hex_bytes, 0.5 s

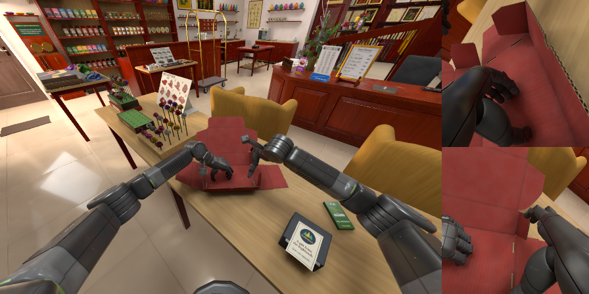R 129 479 457, -29 96 4, 24 3 97, 96, tips 15 -36 106, 21 130 107, 4 131 108, -12 131 105, -31 125 83. L 0 582 457, 0 100 1, -98 0 -20, 54, tips 15 -12 125, 21 -81 125, 4 -81 125, -12 -81 122, -27 -83 109. Base. Head 2 38. Camera 1399, 0 64 77, 100 0 0

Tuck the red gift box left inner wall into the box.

863A6287172EBF58C50008008008008008008008008008008008008008008008008038047FD800800800A4680B7207FA7FE8407FF80582B7F8800800800800800800800800800800800
